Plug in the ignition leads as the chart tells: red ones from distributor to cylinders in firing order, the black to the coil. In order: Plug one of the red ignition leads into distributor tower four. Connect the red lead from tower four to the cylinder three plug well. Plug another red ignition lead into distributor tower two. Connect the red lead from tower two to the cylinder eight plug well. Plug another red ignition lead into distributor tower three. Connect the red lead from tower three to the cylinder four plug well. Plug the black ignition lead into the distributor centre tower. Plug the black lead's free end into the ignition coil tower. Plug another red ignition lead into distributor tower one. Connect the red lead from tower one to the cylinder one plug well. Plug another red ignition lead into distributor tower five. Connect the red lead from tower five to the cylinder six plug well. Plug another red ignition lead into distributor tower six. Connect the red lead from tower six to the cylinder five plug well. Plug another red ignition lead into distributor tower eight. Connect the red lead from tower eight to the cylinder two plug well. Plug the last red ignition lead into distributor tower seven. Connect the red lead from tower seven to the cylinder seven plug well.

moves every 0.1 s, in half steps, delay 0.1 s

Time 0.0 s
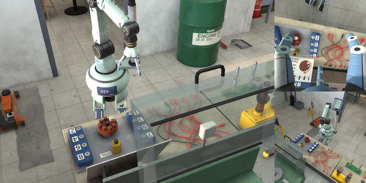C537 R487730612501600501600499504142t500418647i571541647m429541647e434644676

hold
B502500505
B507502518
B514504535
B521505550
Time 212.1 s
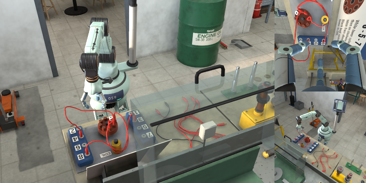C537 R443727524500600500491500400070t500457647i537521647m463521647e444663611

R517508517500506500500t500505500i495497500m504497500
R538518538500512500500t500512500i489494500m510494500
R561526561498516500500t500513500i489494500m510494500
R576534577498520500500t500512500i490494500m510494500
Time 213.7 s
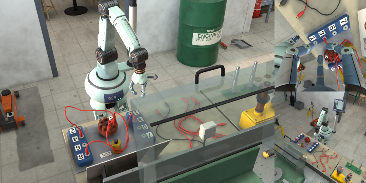C537 R501756583500600499439499421038t500473647i523513647m477513647e456648643

R578560574502522498500
R575564573502524498500
R576568575502524498500
R573568573500522498500
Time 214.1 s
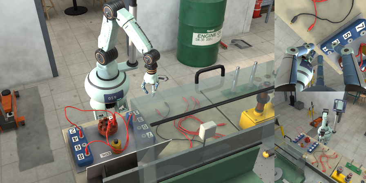C537 R517769600499600500426499433038t500473647i523513647m477514647e465651641

R573570573500522498500
R573568573502522498500
R569564567502522498500
R561558559500520498500
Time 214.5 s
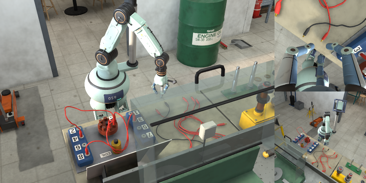C537 R533784616499600500416499446038t500473647i523513647m477514647e480657639

R546544546500514498500
R534530532502510498500
R519516515
hold
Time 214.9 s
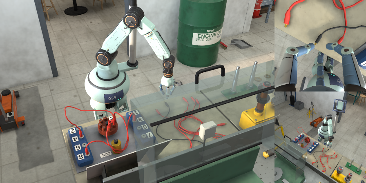C537 R544794627500600500410500456038t500473647i523513647m477514647e491663640

hold
hold
hold
hold
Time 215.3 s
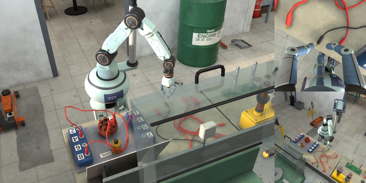C537 R545794627500600500410500457038t500473647i523513647m477514647e492663640

hold
R500500498
hold
hold
hold
Rt500501500i499500500m500499500
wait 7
R498516500500502500500
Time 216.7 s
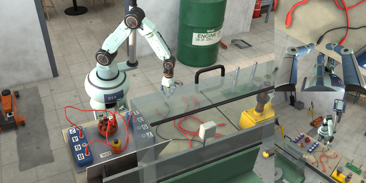C537 R545794627500600500410500457036t500474647i522513647m477513646e492663640

R496532498
R496548498500502500500
R494556498500504500500
R494556498
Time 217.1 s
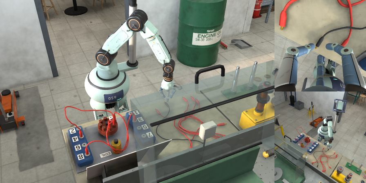C537 R544802627500600500409500458036t500474647i522513647m477513646e496667638

R494552498500502500500
R496546498
R498540498
R500528500
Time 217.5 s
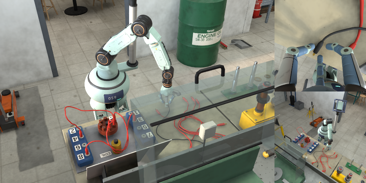C537 R543813626500600500409500460036t500474647i522513647m477513646e502673635

R500520500
hold
Ri500499500
Rm501501500
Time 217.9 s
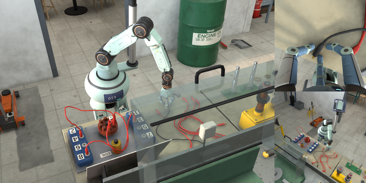C537 R543816626500600500409500460036t500474647i522513646m477512646e504676634

hold
Rt500505500i497497500m504499500
hold
Ri497498500
R498508500t500505500i496498500m503498500
Rt500505500m503498500
